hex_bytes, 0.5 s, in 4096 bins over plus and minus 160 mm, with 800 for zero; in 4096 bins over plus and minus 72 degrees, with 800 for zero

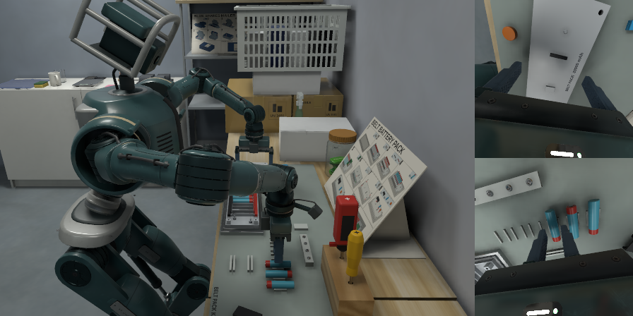R 94 594 807, 0 100 0, -3 0 -100, 26. L 55 596 1341, 0 100 0, 100 0 -8, 110. Base. Camera 643, 0 38 92, 100 1 0

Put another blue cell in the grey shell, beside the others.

8027FF8767F780A7FBC43800800800800800800002800800800
